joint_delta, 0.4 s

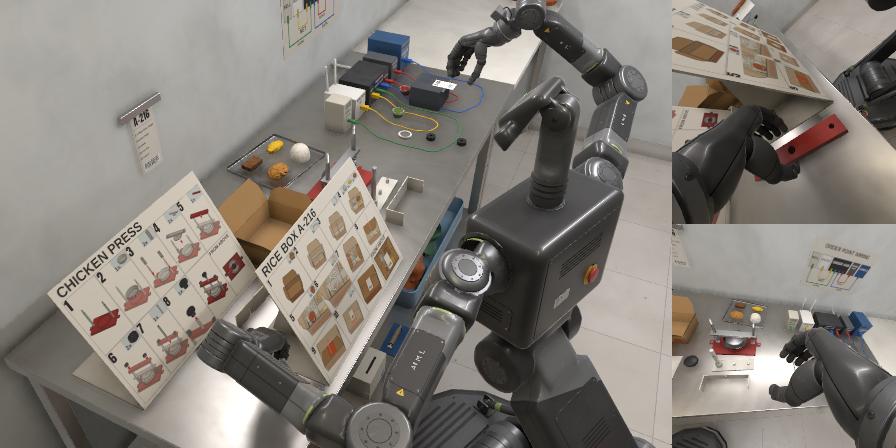R joints 126 67 -81 99 -78 83 -136, 463 -287 347, 0 38 -93, 100 1 0, 46, tips 15 16 124, 21 77 125, 4 77 126, -13 78 122, -27 80 109. L joints 112 115 -105 104 119 -84 -78, 239 502 43, 0 0 -100, -40 91 0, 55, tips 15 -12 124, 21 -81 125, 4 -82 125, -12 -82 122, -28 -84 109. Torso joints 243. Base. Camera -385 873 1031, 58 -50 -64, -66 -75 0

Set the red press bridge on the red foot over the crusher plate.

R510500482500503492498500t500500500m500499500r500500500l500500500 L500497498496501501498501t500500500i500500500m500500500r500500500l500500501 B500500500
